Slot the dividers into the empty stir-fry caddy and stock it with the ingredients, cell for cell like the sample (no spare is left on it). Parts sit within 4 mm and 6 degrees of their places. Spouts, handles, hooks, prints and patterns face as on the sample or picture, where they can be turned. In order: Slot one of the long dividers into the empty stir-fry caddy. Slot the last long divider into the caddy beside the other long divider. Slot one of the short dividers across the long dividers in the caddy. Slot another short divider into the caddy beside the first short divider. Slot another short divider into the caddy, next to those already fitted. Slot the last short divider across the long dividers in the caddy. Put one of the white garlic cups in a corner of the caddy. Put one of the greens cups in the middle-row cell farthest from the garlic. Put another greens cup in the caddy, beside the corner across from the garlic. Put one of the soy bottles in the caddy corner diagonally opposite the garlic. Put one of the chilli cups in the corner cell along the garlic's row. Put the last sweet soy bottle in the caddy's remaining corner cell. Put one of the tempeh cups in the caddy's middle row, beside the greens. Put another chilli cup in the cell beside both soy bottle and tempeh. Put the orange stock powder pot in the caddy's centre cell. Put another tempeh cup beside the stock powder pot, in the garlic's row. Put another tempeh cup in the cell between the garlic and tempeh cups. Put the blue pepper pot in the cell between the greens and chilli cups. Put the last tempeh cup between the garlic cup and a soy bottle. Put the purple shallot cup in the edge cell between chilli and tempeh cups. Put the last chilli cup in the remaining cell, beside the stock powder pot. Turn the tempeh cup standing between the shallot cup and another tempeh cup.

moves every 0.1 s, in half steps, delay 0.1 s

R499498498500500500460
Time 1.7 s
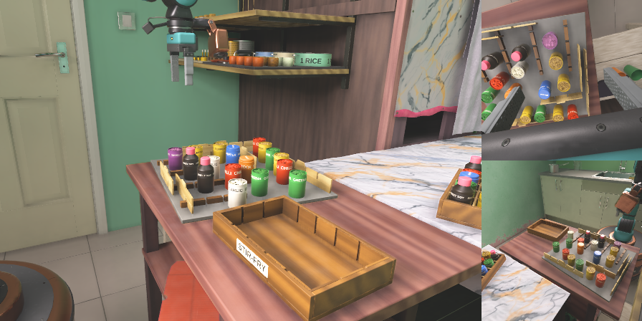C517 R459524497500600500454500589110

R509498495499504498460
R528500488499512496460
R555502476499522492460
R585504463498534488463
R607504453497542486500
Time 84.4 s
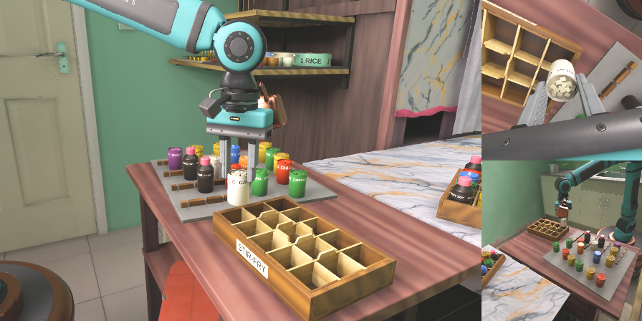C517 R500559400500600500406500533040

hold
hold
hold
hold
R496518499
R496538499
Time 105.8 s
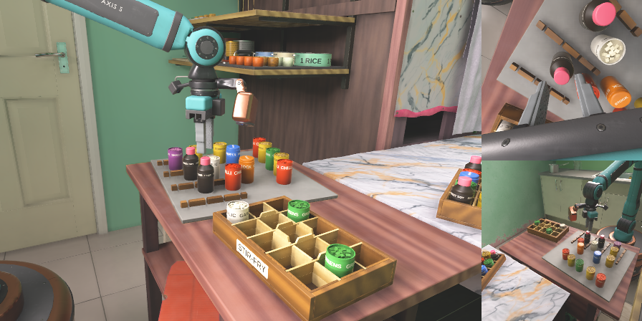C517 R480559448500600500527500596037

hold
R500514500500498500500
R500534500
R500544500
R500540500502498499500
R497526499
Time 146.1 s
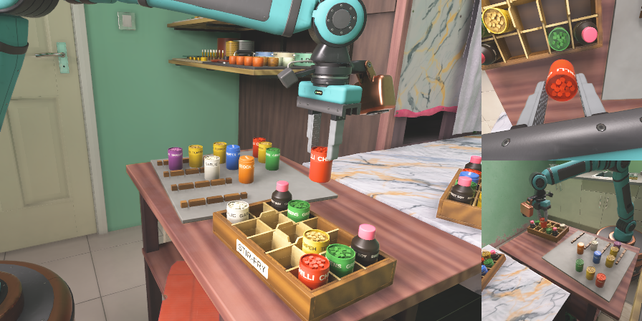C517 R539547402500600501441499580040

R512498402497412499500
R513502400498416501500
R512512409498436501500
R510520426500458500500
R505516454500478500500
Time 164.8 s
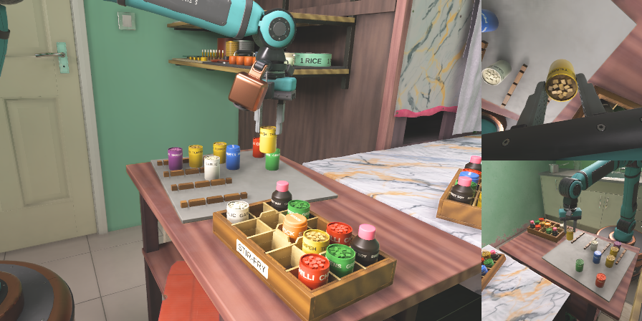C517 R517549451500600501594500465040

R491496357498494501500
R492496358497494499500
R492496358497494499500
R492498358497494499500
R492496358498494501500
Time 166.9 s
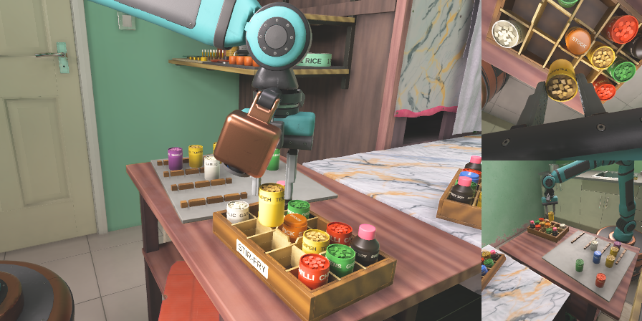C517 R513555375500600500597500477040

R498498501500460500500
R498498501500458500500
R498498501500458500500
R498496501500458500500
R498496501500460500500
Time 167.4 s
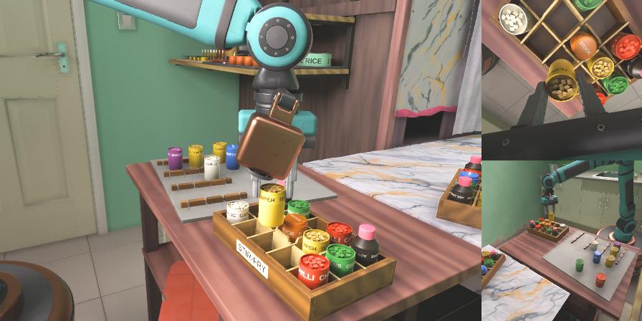C517 R513555375500600500600500503040

R498496501500460500500
R498496501500458500500
R498496501499458498500
R496496501499458498500
R496498501500460500500
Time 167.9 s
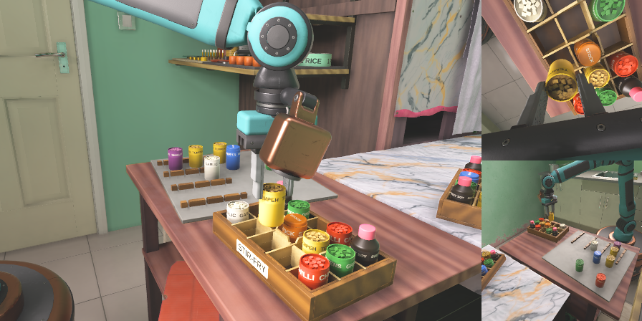C517 R513555375500600500595500532040

R496498501500458500500
R498498501500458500500
R498496501502458499500
R498496501502460499500
R498496501500460500500
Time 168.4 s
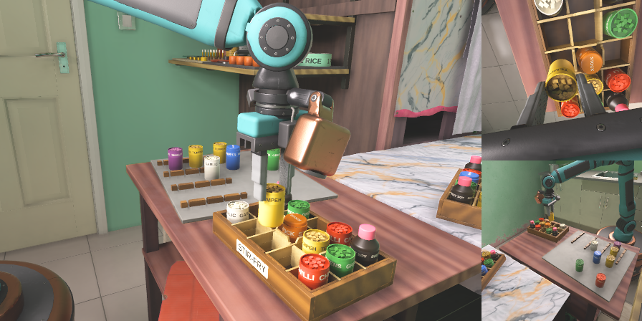C517 R513555375500600500581500558040

R498496501500460500500
R498496501500458500500
R498496501500458500500
R498498501499458498500
R498498501499458498500
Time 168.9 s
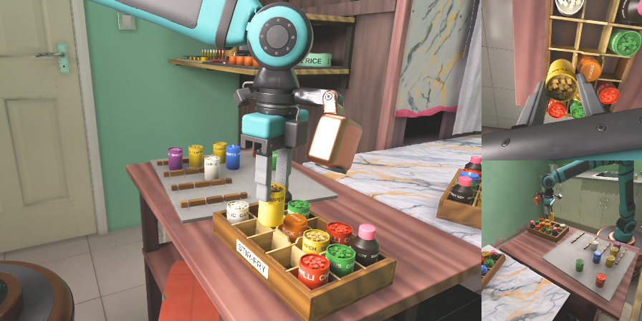C517 R513555375500600500562500579040

R496496501500458500500
R496496501500458500500
R498496501500460500500
R498498501500460500500
R498496501502460499500
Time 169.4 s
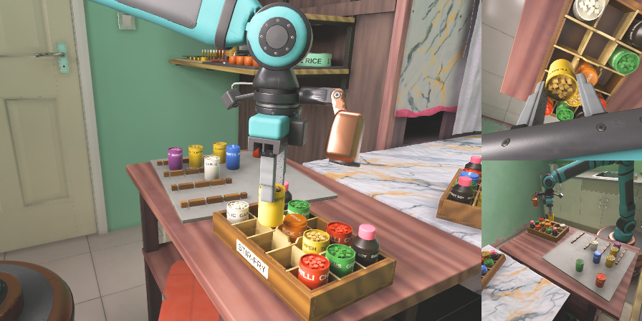C517 R513555375500600500536500593040

R498496501502458499500
R498496501500458500500
R498496501500458500500
R498498501500458500500
R496498501500458500500
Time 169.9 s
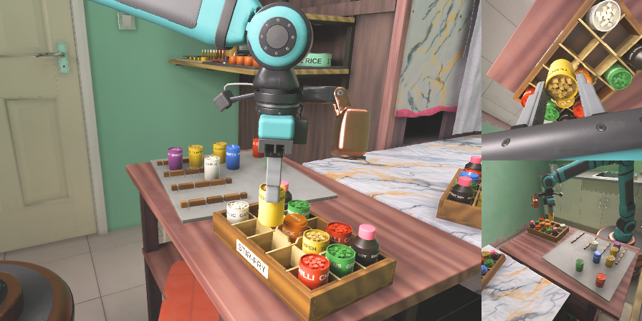C517 R513555375500600500508500600040

R496498499500460500500
R496496501500460500500
R498502501500462500500
R498528501500472500500
R498560501
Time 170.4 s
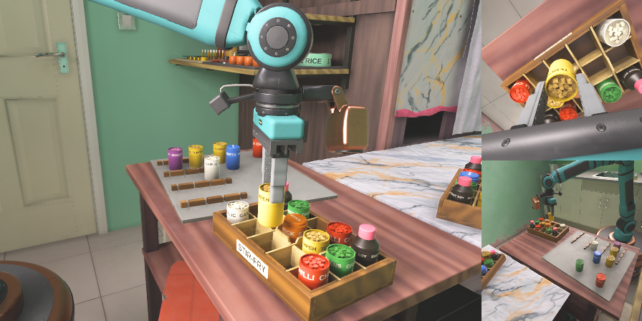C517 R513555375500600500480500598040

R498584501
R498588501499498498500
R496570501
R496548501
R498526501
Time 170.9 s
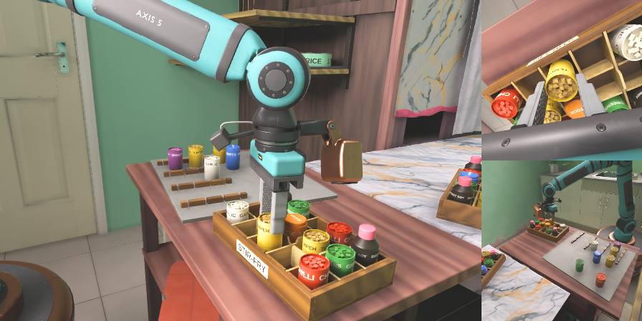C517 R513570375500600500473500596040

R498512501
R498504501
hold
hold
R498500501500500500514
hold
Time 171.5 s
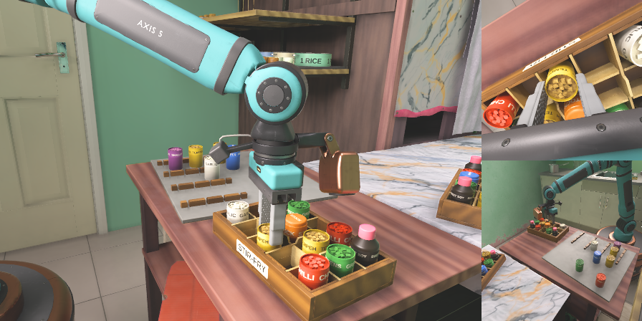C517 R513573375500600500473500596040

hold
hold
R498486501
R498466501
R490446519500498500500
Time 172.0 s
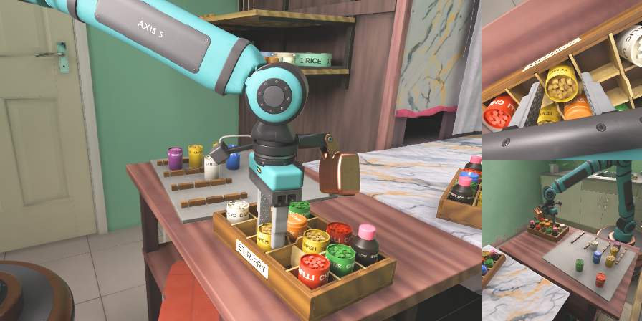C517 R513573375500600500473500596054

R478432550500496500500
R465436585500492500500
R455454612500488500500
R449474624500486500500
R445488632500484500500
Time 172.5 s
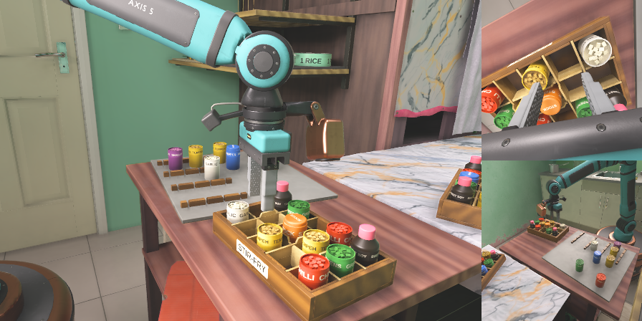C517 R508563388500600500468500595054

R444494635500482500500
R444496635502480499500
R444498635502480499500
R444498635502480499500
R444498635500482500500
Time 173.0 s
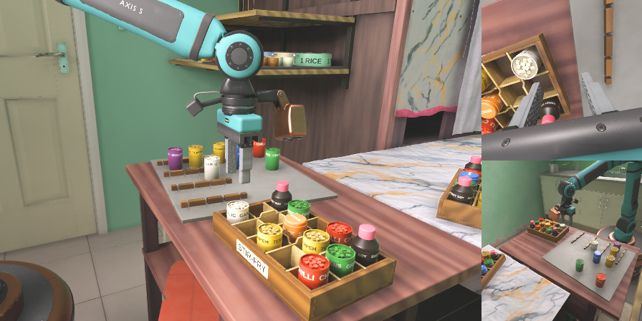C517 R498562415500600500456501590054

R445496637500482500500
R447498636503482501500
R447496636503480501500
R446498634503480501500
R444498635502480499500
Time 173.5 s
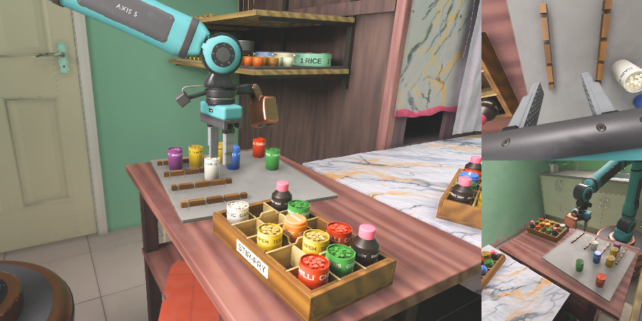C517 R488562442500600500445500583054

R444498635502482499500
R444496635502482499500
R444496635501482502500
R447498636501480502500
R447500636501482502500
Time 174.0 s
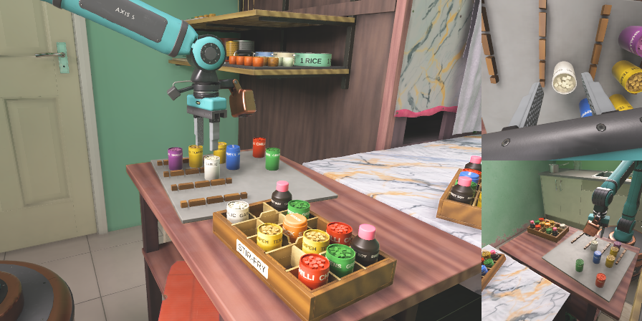C517 R478562469500600499434500575054

R446502634502484499500
R451508619502488499500
R462516594
R475518562
R488514532
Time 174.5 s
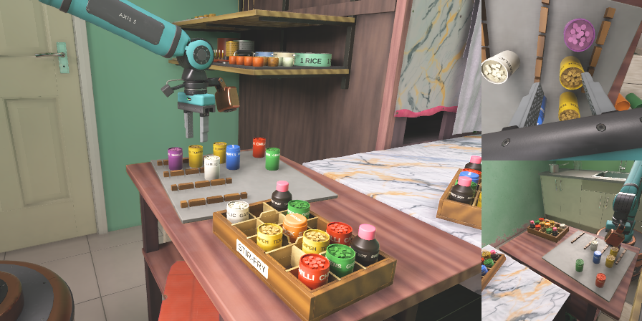C517 R469564493500600499428501569054

hold
hold
hold
hold
R499516498
R499534498502498499500
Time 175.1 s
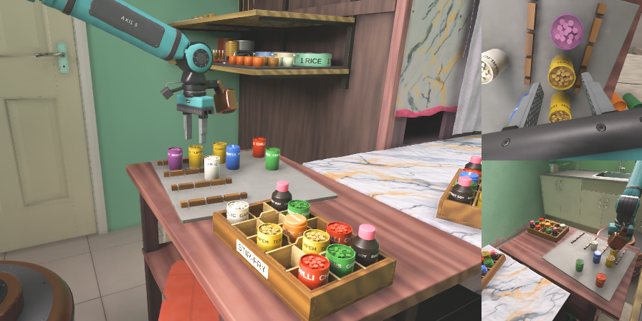C517 R468565495500600500427500569054

R499542498
R497536499
R498522501
R498512501500500500500
hold
